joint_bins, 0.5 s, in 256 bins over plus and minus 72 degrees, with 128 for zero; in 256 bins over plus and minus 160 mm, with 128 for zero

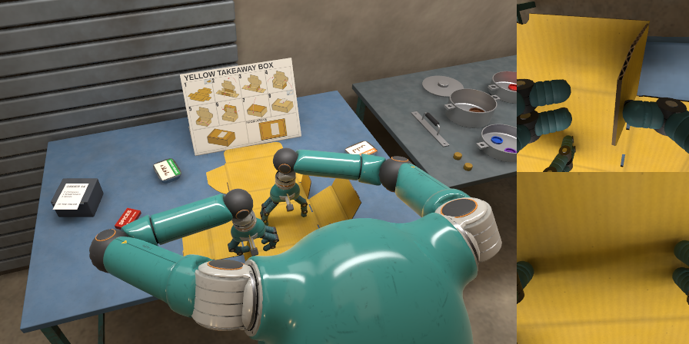R joints 77 26 -62 82 66 -91 -20, 485 -18 18, 0 0 -100, 6 100 0, 110, tips 0 -64 146, 12 62 147, -12 64 147. L joints 66 58 -61 132 65 -82 -8, 353 111 65, 12 -18 -98, 8 98 -17, 35, tips 0 22 125, 12 -30 130, -12 -30 130. Torso joints 458. Base. Camera -356 267 1029, 71 -18 -68, -26 -96 -3

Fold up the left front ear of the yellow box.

128 128 128 128 128 128 128 192 128 127 127 128 130 128 128 128 128 126 110 118 118 113 127 134 85 128 133 131 128 128 128 128 128 128 128 128 128 128
